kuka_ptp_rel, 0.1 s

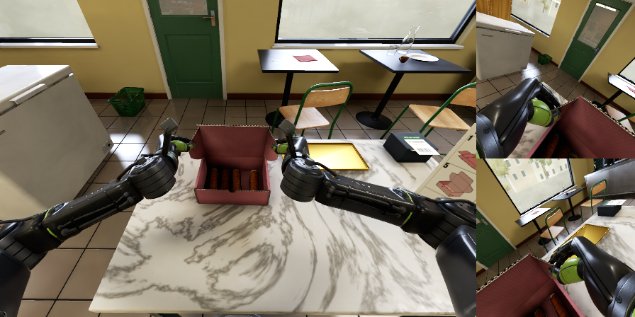R joints 62 38 -72 124 4 -94 147, 544 -109 184, 72 46 -52, 55 -83 4, 0, tips 16 39 124, 24 52 125, 5 51 125, -10 43 56, -22 41 51. L joints 49 43 -57 126 3 -85 136, 549 150 188, 71 -49 -50, -59 -80 -4, 0, tips 13 -39 124, 19 -51 125, 2 -50 124, -11 -42 56, -22 -42 51. Torso joints 375. Base. Camera 105 1 548, 72 1 -69, 1 -100 0

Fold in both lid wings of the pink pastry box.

R: GRIP(0.3)
L: SET_thumb({thumb_x -1.0, thumb_y -0.2, thumb_z 0.1})
L: SET_middle({middle_x 0.5, middle_y -1.1, middle_z 0.5})
